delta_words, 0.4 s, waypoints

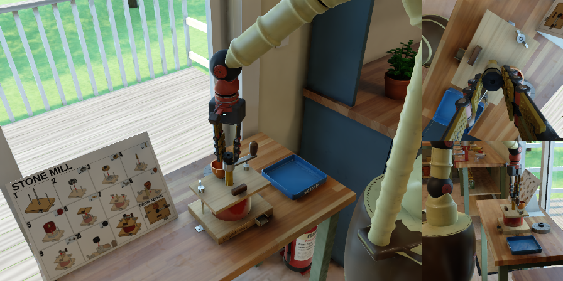R 18 651 879, 0 100 0, -92 0 40, 32. Camera 892, -3 56 83, 100 5 0

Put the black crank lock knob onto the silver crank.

R down 4 near 1 cw 53 close 12
